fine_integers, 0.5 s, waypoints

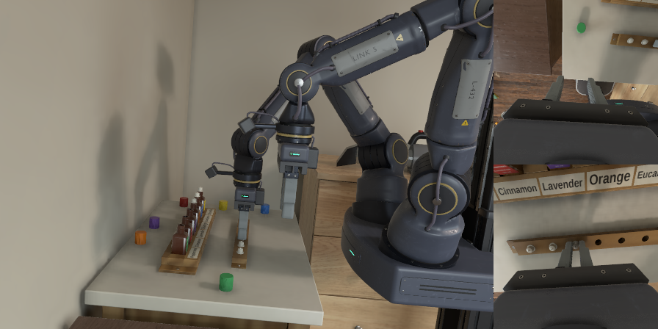R 440 21 30, 0 0 -100, -1 -100 0, 13. L 362 279 172, 0 0 -100, -1 -100 0, 46. Base. Camera 434 1077 383, 1 -99 -17, -100 -2 8
43969,2120,3011,31382,-104,-55,1319,36164,27943,17223,31388,-142,-51,4610,0,0,0

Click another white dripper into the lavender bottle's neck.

44164,2130,5626,31394,-97,-31,0,36157,27938,17225,31397,-145,-52,4610,7,-6,-2
